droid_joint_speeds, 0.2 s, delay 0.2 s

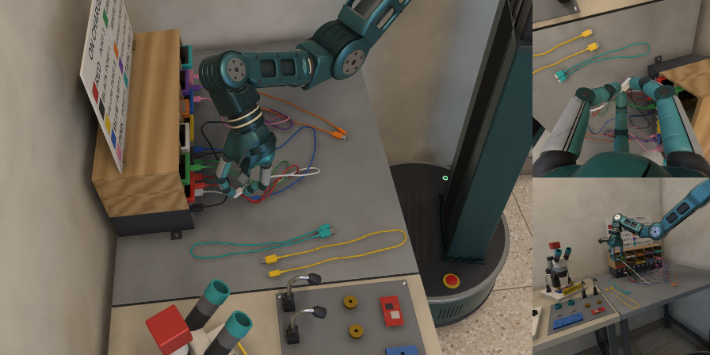R joints -44 48 69 38 -114 87, 437 421 178, 18 8 -98, 86 -49 11, 11, tips 0 -9 153, 20 11 155, -8 5 153. Torso joints 654. Base. Camera 245 1081 1058, 13 -61 -78, -99 -14 -6

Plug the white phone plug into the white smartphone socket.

[-0.04, -0.42, 0.87, -0.04, 0.03, -0.02, 1.00, 0.000, 0.000, 0.000, 0.000, 0.000, 0.000, 0.000, 0.000, 0.000, 0.000, 0.000, 0.000, 0.00]
